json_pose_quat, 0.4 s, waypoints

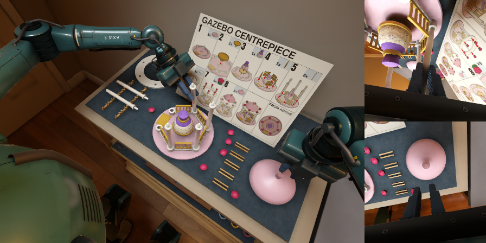R 441 -335 179, 1 0 -100, 1 -100 0, 17. L 531 -1 139, -3 -71 -70, 97 -18 14, 12. Base. Camera 168 -213 647, 43 30 -85, 57 -82 0
{"right": {"position": [0.441, -0.335, 0.179], "rotation": [0.000, -1.000, -0.005, -0.004], "gripper": 0.017}, "left": {"position": [0.531, -0.001, 0.139], "rotation": [0.295, 0.726, 0.569, -0.251], "gripper": 0.012}, "base": [0.000, 0.000, 0.000]}

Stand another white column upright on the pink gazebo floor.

{"right": {"rotation": [0.002, -1.000, -0.007, -0.004]}, "left": {"position": [0.530, -0.001, 0.135], "rotation": [0.286, 0.723, 0.574, -0.258], "gripper": 0.008}}
